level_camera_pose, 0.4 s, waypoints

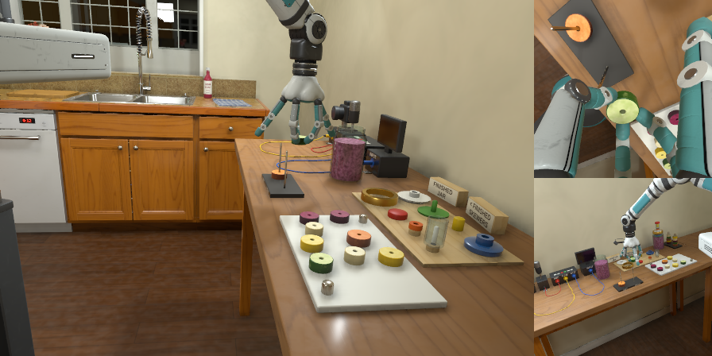R 92 183 952, 0 100 -1, 22 -1 -98, 31, tips 0 -24 145, 100 -32 140, 14 19 146, -14 19 146, -100 -32 140. Camera 341, 2 30 95, 100 -5 0
R523546488500600499522499402031t500500500i500500500m500500500r500500500l500500500

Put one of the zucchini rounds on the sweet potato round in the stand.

R513548516500600500522500402016t500513493m493489494r507490494
